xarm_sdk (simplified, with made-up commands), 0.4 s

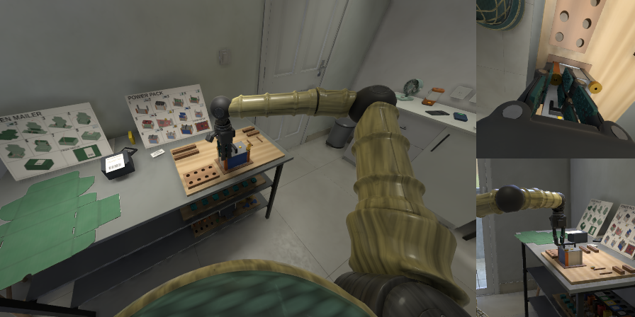R 694 -123 126, 1 0 -100, 98 18 1, 19. Camera 130 -24 617, 71 -21 -67, -28 -96 0
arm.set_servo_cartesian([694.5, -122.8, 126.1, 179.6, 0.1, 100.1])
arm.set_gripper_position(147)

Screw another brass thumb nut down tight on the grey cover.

arm.set_servo_cartesian([694.7, -123.0, 125.8, 179.7, -0.2, 51.0])
arm.set_gripper_position(2)
